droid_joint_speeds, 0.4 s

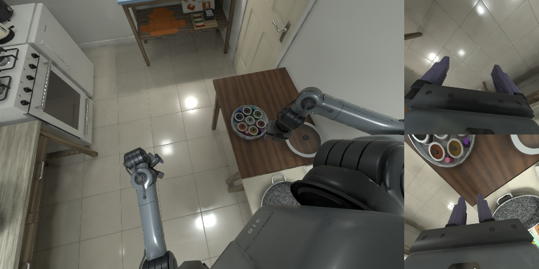R joints -62 51 38 128 -78 -32 -23, 149 -456 253, 0 0 -100, -89 -45 0, 26. L joints 13 -6 -29 82 11 -96 19, 462 34 187, 0 0 -100, 0 100 0, 94. Torso joints 731. Base. Camera 199 -40 978, 25 -26 -93, -72 -69 0

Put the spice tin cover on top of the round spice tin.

[-0.09, -0.36, 0.18, -0.46, 0.24, 0.06, -0.61, 0.42, 0.00, 0.00, 0.00, 0.00, 0.00, 0.00, 0.00, 0.00, 0.000, 0.000, 0.001, 0.000]
